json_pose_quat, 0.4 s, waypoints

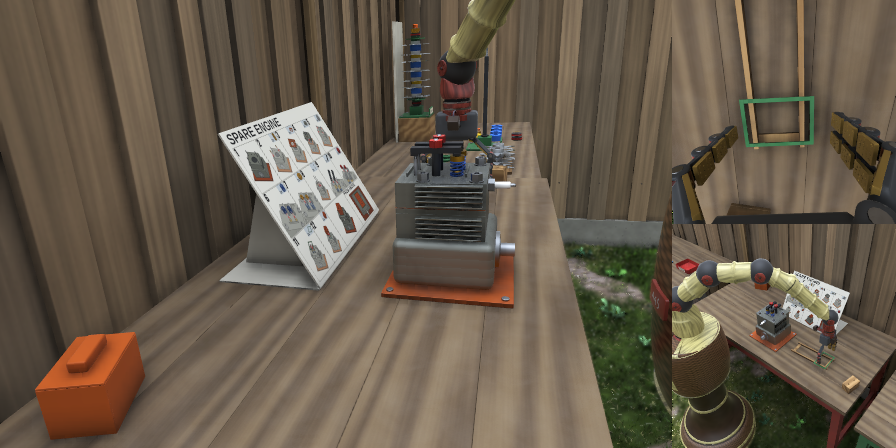R 488 -569 45, -1 1 -100, 100 4 -1, 122. Base. Camera 390 629 381, 31 -89 -33, -95 -30 -7
{"arm": {"position": [0.488, -0.569, 0.045], "rotation": [0.007, -0.694, -0.720, -0.002], "gripper": 0.122}, "base": [0.000, 0.000, 0.000]}

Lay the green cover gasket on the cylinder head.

{"arm": {"position": [0.487, -0.569, 0.032], "rotation": [0.001, -0.692, -0.722, -0.001]}}
